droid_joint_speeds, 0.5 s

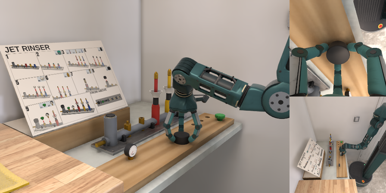R joints -32 4 104 -36 -90 -119, 409 130 22, 0 0 -100, -83 56 0, 51, tips 0 -33 152, 29 17 153, -29 17 153. Torso joints 730. Base. Camera -284 673 382, 84 -48 -25, -50 -87 0

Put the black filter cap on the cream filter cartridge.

[0.00, 0.02, 0.09, 0.00, -0.08, -0.06, 0.78, 0.000, 0.031, -0.013, -0.038, -0.021, -0.023, 0.037, -0.021, -0.023, 0.000, 0.000, 0.000, 0.000]
